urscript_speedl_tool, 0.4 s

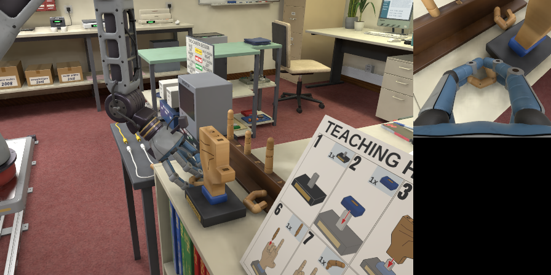R -26 433 739, 70 69 -19, -25 -2 -97, 0, tips 18 -4 146, 18 8 146, -18 36 147, -18 -38 146. Camera 460, -1 41 91, 100 1 0

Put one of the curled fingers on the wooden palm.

speedl(in_tool([0.024, 0.001, -0.024, 0.00, 0.00, 0.00]), a=5)
rq_move(254)
set_thumb([0.000, 0.000, 0.000])
set_index([0.000, 0.000, 0.000])
set_middle([0.000, 0.000, 0.000])
set_ring([0.000, 0.000, 0.000])
